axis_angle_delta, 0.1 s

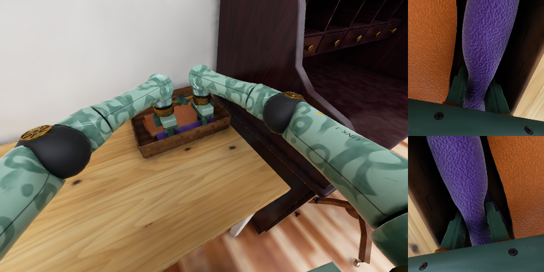R 672 -130 811, -3 1 -100, 98 20 -2, 28. L 640 7 810, -3 -1 -100, -98 -20 3, 25. Base. Head -14 46. Camera 206 -20 1238, 68 -17 -72, -25 -97 0

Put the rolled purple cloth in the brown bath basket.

right position: 0.3 0.1 0.0; gripper: 3.0
left position: 0.2 0.1 0.0; gripper: 4.0
base: 0.0 0.0 0.0
head: 0.1 0.0
